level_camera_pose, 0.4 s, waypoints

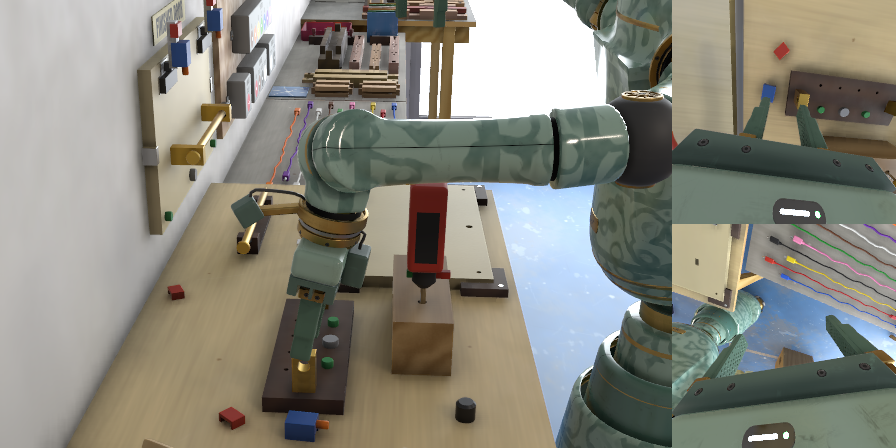R 155 312 1767, 0 100 -1, -51 1 86, 110. L -30 489 877, -19 98 4, 16 -1 99, 39. Base. Camera 593, 0 38 92, 100 0 0
R539578692500600499449501586110 L493622469481598504516499599039 B500500500

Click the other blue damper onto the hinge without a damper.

L492632462481598503516500599039
